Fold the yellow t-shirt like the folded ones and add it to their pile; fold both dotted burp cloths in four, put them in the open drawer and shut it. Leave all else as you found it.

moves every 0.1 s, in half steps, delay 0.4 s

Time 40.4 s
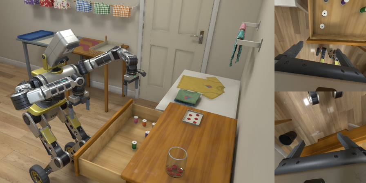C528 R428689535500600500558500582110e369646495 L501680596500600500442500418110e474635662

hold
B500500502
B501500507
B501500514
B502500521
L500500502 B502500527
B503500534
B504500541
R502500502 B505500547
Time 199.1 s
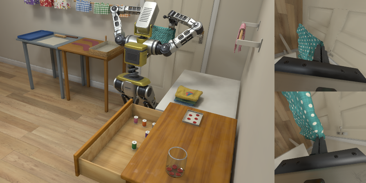C528 R594620813522570568529429564002e629595724 L546619835537570561529429564002e454585812

L502500500 B513500500
B528500500
B543500500
B553500500
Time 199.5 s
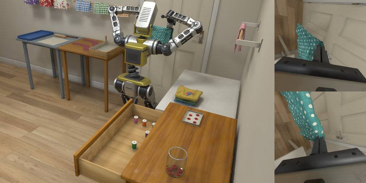C528 R591620816519570569527429565002e629595727 L542619837534570562527429565002e451585811

B556500500
B551500500
B541500500
B527500500
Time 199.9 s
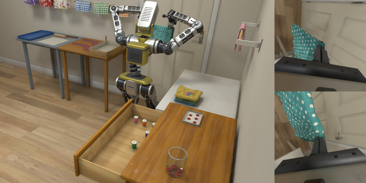C528 R597620828519570569527429565002e636595742 L548619848534570562527429565002e459585825

hold
B501500496
B498500490
B500500482
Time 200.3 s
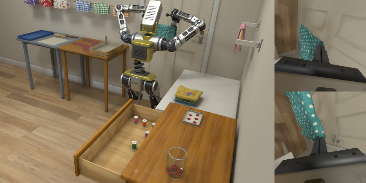C528 R606620847519571568527429566002e645595758 L557620867534571562527430566002e467585841

B502500475
B504500468
R502500498500502500500 L502500500 B504500462
B504500456
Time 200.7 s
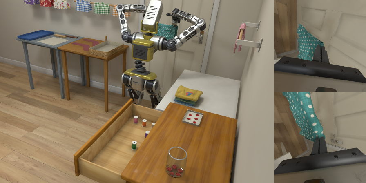C528 R608620846520570568528429565002e644595755 L559619867536570561528429565002e469585843

L502500500500502500500 B505499450
B505499444
B506500439
B506500434
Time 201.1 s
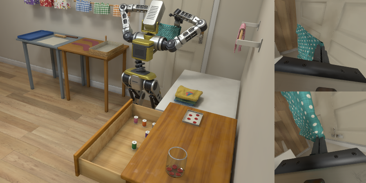C528 R617620839527570566535429562002e644595744 L571620865541571558534429562002e479585851

R500500500 B506500429
B506499425
B507499422
L500500498 B507500420
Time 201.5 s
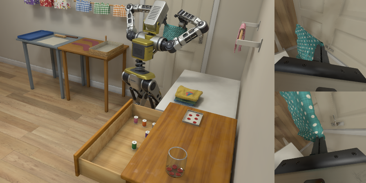C528 R630620825538570560545429555002e641595726 L589619858551571549545429555002e497585861

B507500417
B507499415
B508499414
R502500498 B508500414
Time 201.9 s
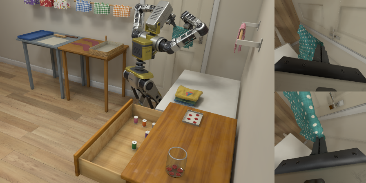C528 R645620801552570549557429542002e631595705 L614620843562571535557429542002e523585868

B508500414
B507499414
B507499415
B507499417
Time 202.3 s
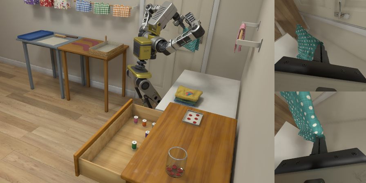C528 R653620773562570534566429526002e616595684 L634620822568571518566429526002e552585869

B507500419
B507500422
B507500426
B506499430
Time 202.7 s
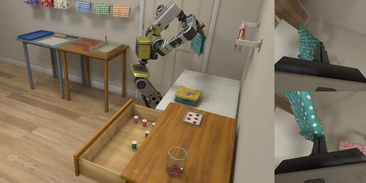C528 R655620748568570519570429511002e596596668 L646620800571571503570429511002e580585863

B506499434
B505500439
R500500502 B505500445
L500500502 B504500450
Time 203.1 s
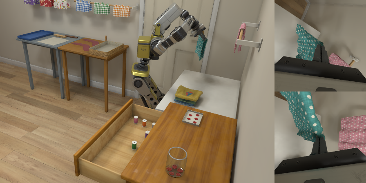C528 R650620723571570503570429495002e575595658 L654620776570571487571429495002e603585852

B504500456
B503500462
L500500502 B503500469
R500500502 B502500476
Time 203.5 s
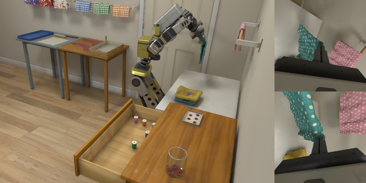C528 R643620705570570491568429483002e558595654 L656619756566571475569429483002e619585841

B502500483
L500500502 B501500490
hold
hold
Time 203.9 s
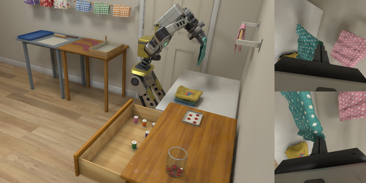C528 R637620694569570483566429475002e549595653 L655620743563571467566429475002e627585833

hold
hold
hold
hold
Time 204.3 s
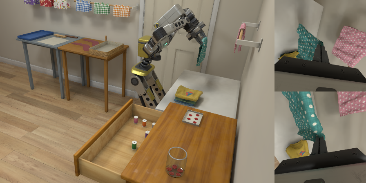C528 R635620692569570482566429474002e547595653 L655620742562570466566429474002e628585832

hold
hold
hold
R505506495 L507506494
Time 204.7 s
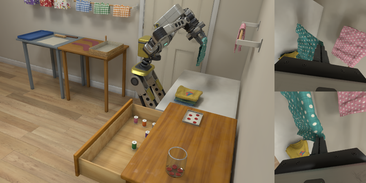C528 R636620692569570482566429474002e547595653 L655620742562570466566429474002e628585832

R512514491500502502500 L516514490500502502500
R519522485 L525522484
R525526484502502502500 L529526481500502502500
R525528482502502502500 L530530479502502502500
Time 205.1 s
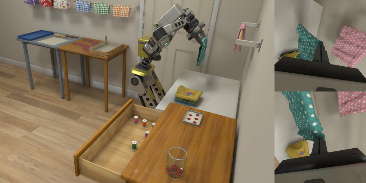C528 R636620692569570482566429474002e547595653 L655620742562570466566429474002e628585832

R525530482 L531530481503502503500
R525530484500502502500 L529530481500504502500
R525530484501504504500 L529530481500504502500
R523530483 L529532481500502502500
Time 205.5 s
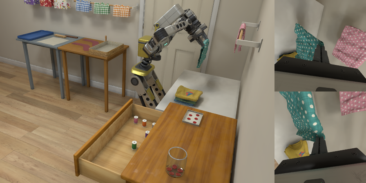C528 R640624689567571481566430472002e550598652 L660624738561572466566430472002e632587828

R523532483502502502500 L527532482501502504500
R523532483502502502500 L527532482
R523532483503502503500 L527532482500502502500e512510481
R521534483 L525532482500502502500e512510481
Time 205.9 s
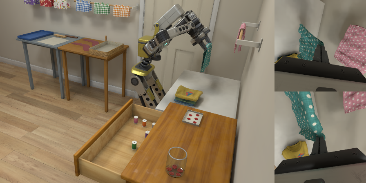C528 R646632685565573480567432471002e554600651 L668632734558573465567432470002e636590825

R521534483500502502500 L523532483502504502500e514512480
R521532483500504502500 L523534483503504503500e515514482
R523534483 L525536482
R520534481503502503500 L523536483501502504500
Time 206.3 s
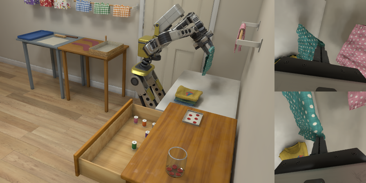C528 R650638682564575481568434469002e557603650 L673638730557574465568434469002e639593821

R520534481e515508501 L523534483
R521536483501500504500 L525536482501500504500
R522538481501500504500 L525538482503500503500
R524540478503500505500 L524538480503500505500
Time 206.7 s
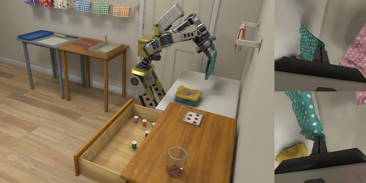C528 R655645678562576480569435468002e560606650 L678645726555576465569435467002e642596817

R523538476503500505500 L522538481
R520538479503500505500 L520540481501500504500
R516540482 L519540484501500506500
R513540487503500503500 L514540489503500505500
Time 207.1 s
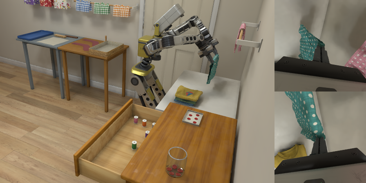C528 R659653674560578481571438467002e564609650 L683653723552578466571438466002e646600811

R508540492501500506500 L507538494503500503500
R498538498501502506500 L498538500501500504500
R489538505 L489538505501500504500
R478538511503500503500 L479538509503502503500
